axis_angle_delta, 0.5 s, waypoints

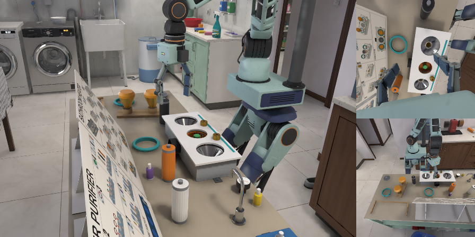R 456 191 1007, 0 -1 -100, -92 -40 0, 110. Base. Camera 753 1117 1361, -29 -86 -41, -95 31 2

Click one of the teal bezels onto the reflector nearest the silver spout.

position: 7.9 -1.6 -4.0; rotation: 0.01 -0.01 1.00 41.5
base: 0.0 -0.1 0.0
